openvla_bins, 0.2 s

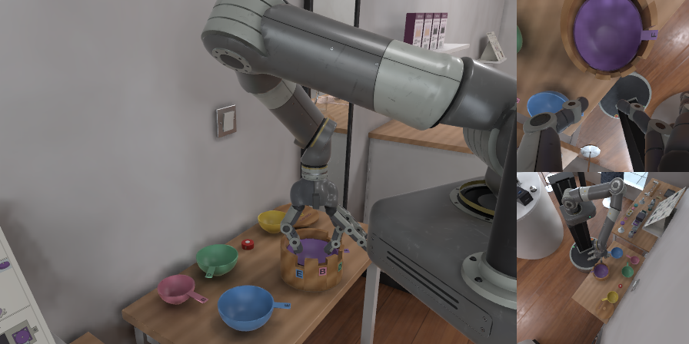R 134 178 991, 3 96 29, 100 -1 -7, 50, tips 0 -37 176, 30 125 157, 0 35 178, -30 125 157. Base. Camera 678, -2 -94 -35

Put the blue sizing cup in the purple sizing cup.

114 135 113 100 132 130 83 128 128 128 128 128 128 128 128 128 128 128 128 128 128 128
